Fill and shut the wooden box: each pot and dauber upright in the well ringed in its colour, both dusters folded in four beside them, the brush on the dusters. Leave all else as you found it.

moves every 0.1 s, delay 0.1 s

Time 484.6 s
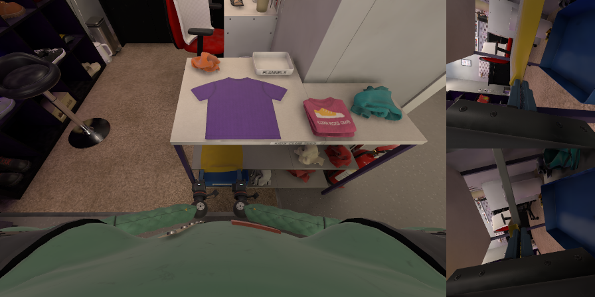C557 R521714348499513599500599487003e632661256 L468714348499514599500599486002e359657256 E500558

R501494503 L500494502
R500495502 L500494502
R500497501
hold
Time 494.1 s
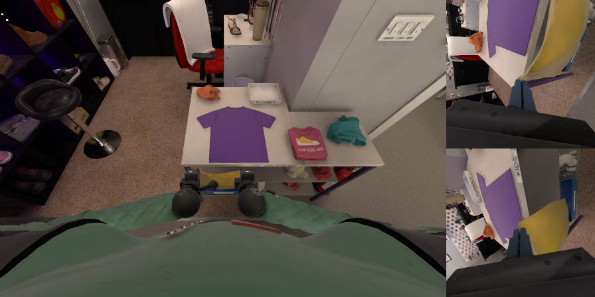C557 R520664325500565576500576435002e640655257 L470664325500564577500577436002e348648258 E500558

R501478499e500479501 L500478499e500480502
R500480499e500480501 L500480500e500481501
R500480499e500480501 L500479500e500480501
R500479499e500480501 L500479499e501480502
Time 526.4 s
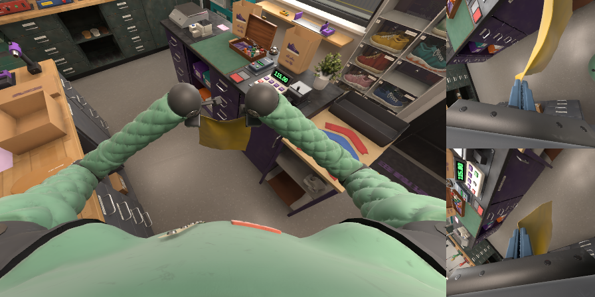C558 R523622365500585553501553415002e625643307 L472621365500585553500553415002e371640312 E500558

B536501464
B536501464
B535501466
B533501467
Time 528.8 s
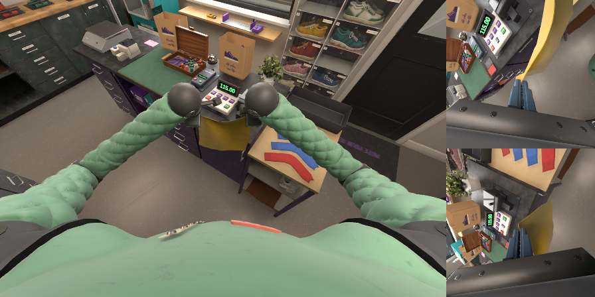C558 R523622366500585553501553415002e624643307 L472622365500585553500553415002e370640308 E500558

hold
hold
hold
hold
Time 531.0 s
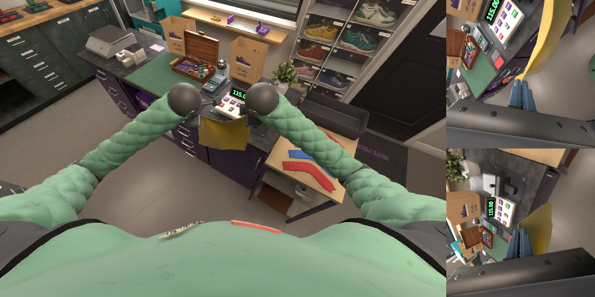C558 R523622366500585553501553415002e620643309 L472621366499585553500553415002e366640311 E500558

B536559494
B537559494
B537559494
B537560494
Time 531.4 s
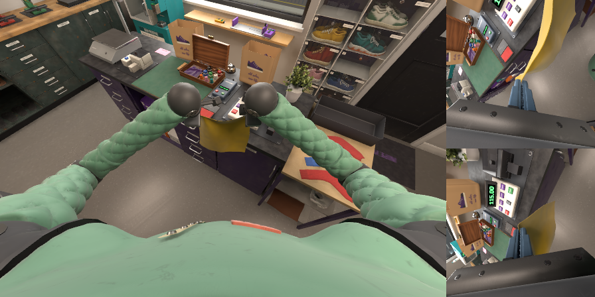C558 R523622366500585553501553415002e621643309 L472622365500585553500553415002e367640311 E500558

B537560494
B535557494
B535557494
B533553494
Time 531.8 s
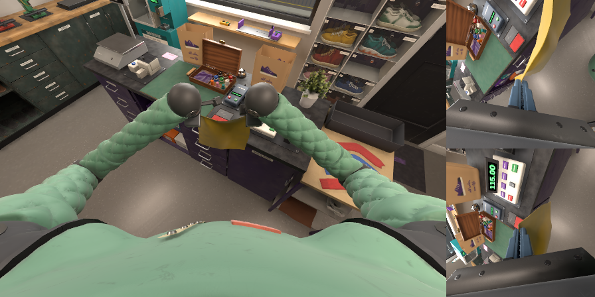C558 R523622365500585553501553415002e621643309 L472621365500585553500553415002e367640310 E500558

B530549495
B529546495
B526541495
B522536496
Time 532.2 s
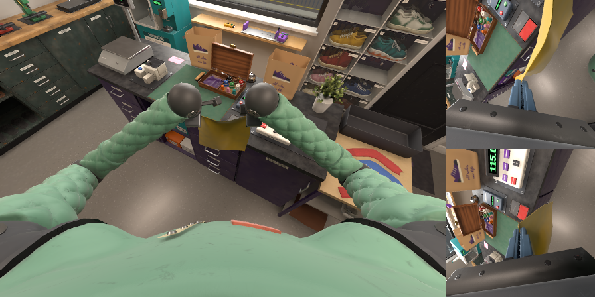C558 R524622365500585553501553415002e623643308 L473621365500585553500553415002e369640309 E500558

B519531497
B516526497
B511519498
B507513499
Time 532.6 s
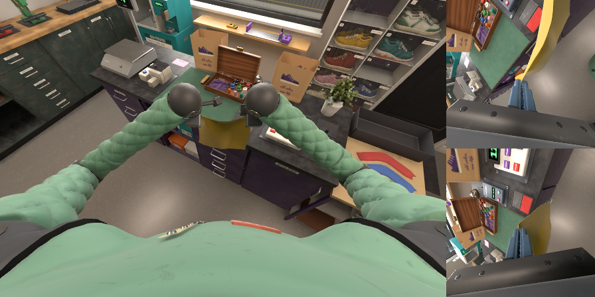C558 R524622365500585553501553415002e624643307 L473621365500585553500553415002e370640308 E500558

B504506499
B503503499
B504506498
B507512495
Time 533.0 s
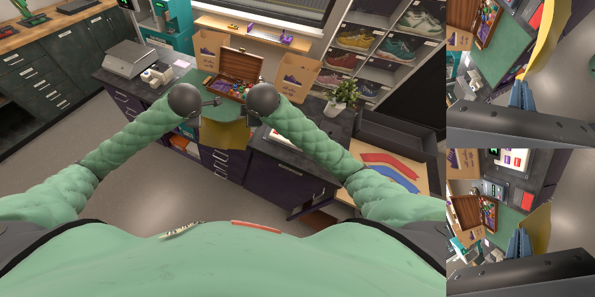C558 R524621365500585553501553415002e624643307 L473621365500585553500553415002e369640309 E500558

B511518493
B515525491
B519531489
B522535487
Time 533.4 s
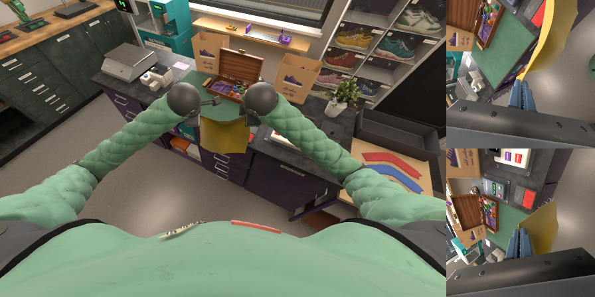C557 R522622366500585553501553415002e620644309 L471622366499585553500553415002e366640310 E500558

B526540485
B528545484
B531549482
B533551481
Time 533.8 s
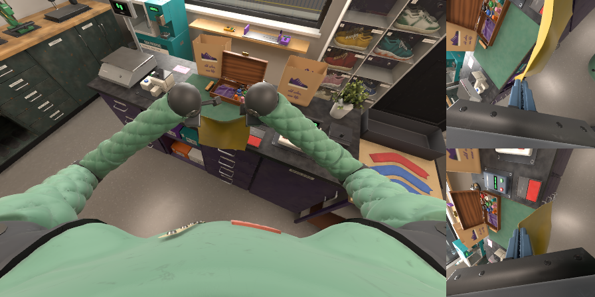C558 R523622366500585553501553415002e621643308 L472622366499585553500553415002e367640311 E500558

B535555480
B536558480
B537559479
B537559479
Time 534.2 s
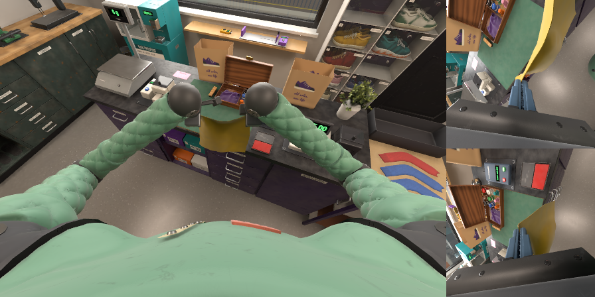C558 R523622366500585553501553415002e621644308 L472622366500585553500553415002e367640311 E500558

B538560478
B537557479
B536557480
B535557480
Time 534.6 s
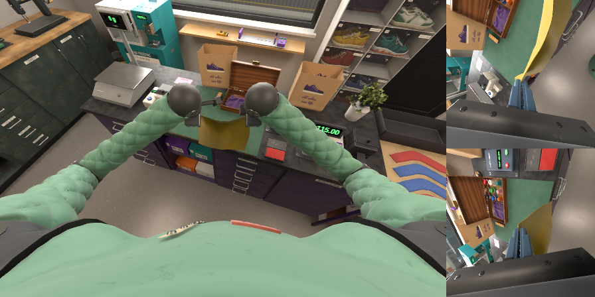C558 R523622366500585553501553415002e621643308 L473621365500585553500553415002e367640311 E500558

B533553481
B532550482
B531547483
B527542485
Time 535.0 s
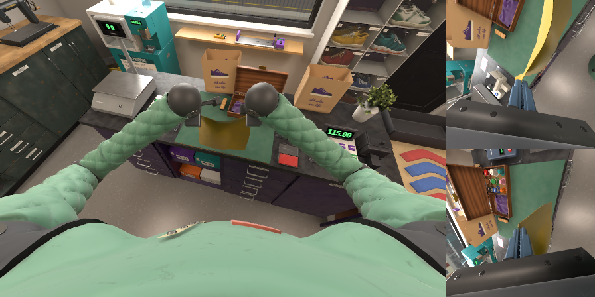C558 R524622365500585553501553415002e623643308 L473621365500585553500553415002e369640310 E500558

B525540486
B521535487
B517528489
B514522492
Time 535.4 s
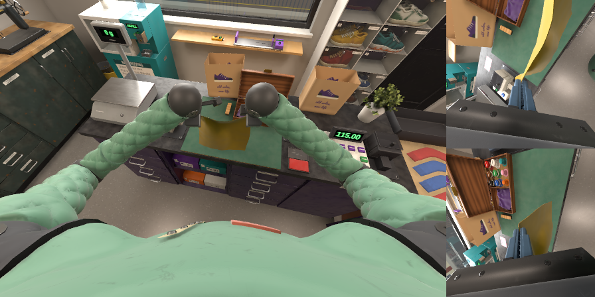C558 R524622365500585553501553415002e624643307 L473622365500585553500553415002e370640309 E500558

B511517494
B507511496
hold
hold
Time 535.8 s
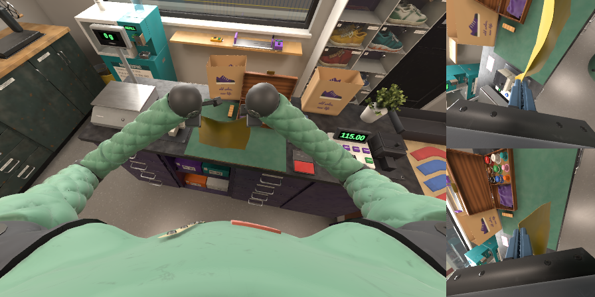C558 R524622365500585553501553415002e625643306 L473621365500585553500553415002e371640308 E500558

hold
hold
hold
hold
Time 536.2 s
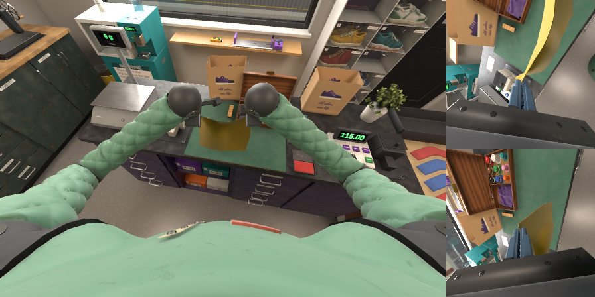C558 R523622366500585553501553415002e623644307 L472621365499585553500553415002e369640308 E500558

hold
hold
hold
hold
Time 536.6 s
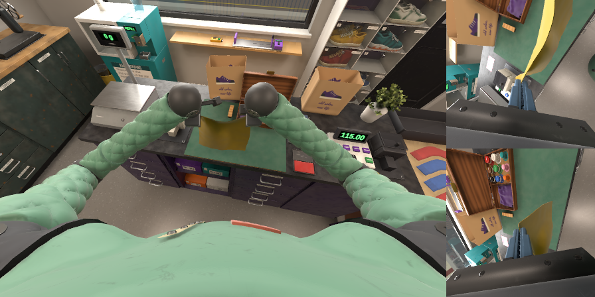C558 R523622366500585553501553415002e624643307 L472622365500585553500553415002e370640308 E500558

hold
hold
hold
hold
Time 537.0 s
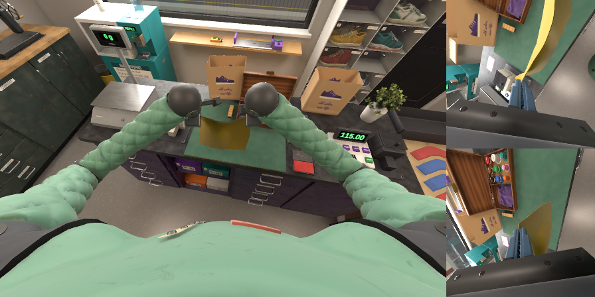C558 R523622366500585553501553415002e624643307 L472621365500585553500553415002e369640308 E500558

hold
hold
hold
hold
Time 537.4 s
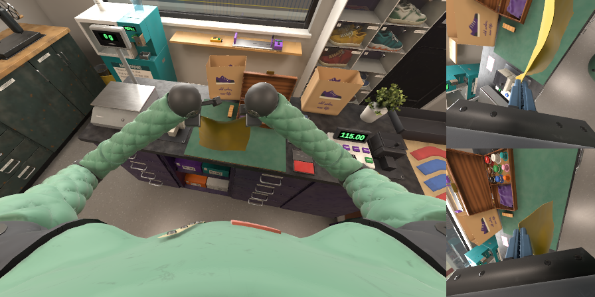C558 R523622366500585553501553415002e624643307 L472621365500585553500553415002e370640308 E500558

hold
hold
hold
hold
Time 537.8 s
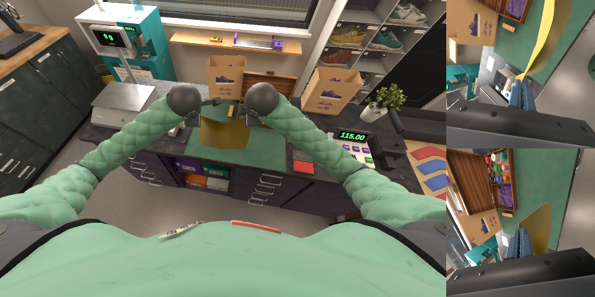C558 R523622366500585553501553415002e624643307 L472621365500585553500553415002e370640308 E500558

hold
hold
hold
hold
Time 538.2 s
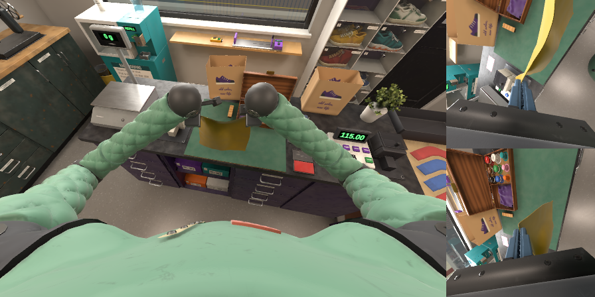C558 R523622366500585553501553415002e624643307 L472621365500585553500553415002e370640308 E500558

hold
hold
hold
hold
hold
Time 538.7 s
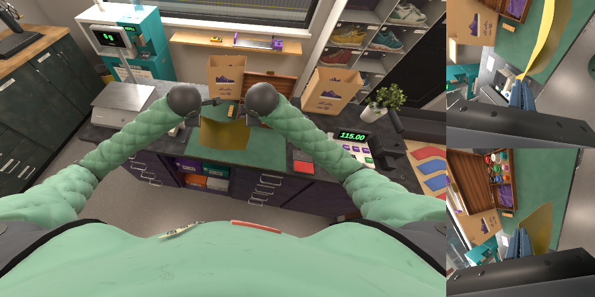C558 R523622366500585553501553415002e624643307 L472621365500585553500553415002e370640308 E500558

hold
hold
hold
R501499501500498500500e507494502 L501500498500498500500e499497503
